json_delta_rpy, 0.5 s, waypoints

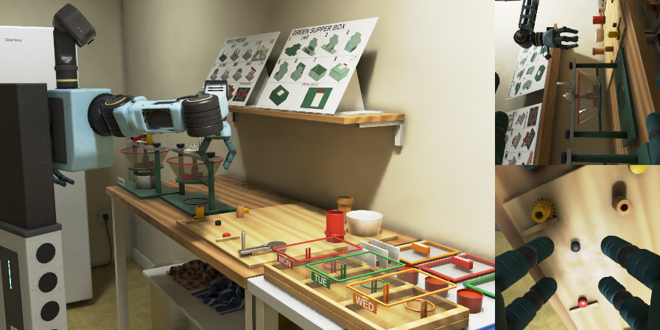R 344 -325 186, 0 1 -100, 74 -68 0, 34, tips 18 -25 131, 19 25 131, -19 25 131, -19 -25 131. L 164 235 155, 21 -98 3, 3 -3 -100, 112, tips 19 66 131, 19 -66 131, -19 -66 131, -19 66 131. Base. Camera -824 -1454 448, 75 65 -16, 65 -76 -1

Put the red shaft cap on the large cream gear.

{"right": {"position": {"x": -118.9, "y": -136.0, "z": -115.1}, "rotation": {"roll": -0.2, "pitch": 0.1, "yaw": 18.7}, "thumb": {"thumb_x": 0.0, "thumb_y": -0.8, "thumb_z": 0.4}, "index": {"index_x": 0.0, "index_y": -0.6, "index_z": 0.1}, "middle": {"middle_x": 0.0, "middle_y": -0.6, "middle_z": 0.1}, "ring": {"ring_x": 0.0, "ring_y": 0.6, "ring_z": 0.1}}, "left": {"position": {"x": -1.0, "y": -0.2, "z": 0.2}, "rotation": {"roll": 0.1, "pitch": 0.0, "yaw": 0.0}}, "base": {"forward": 0.0, "left": -0.1, "turn_left": 0.0}}
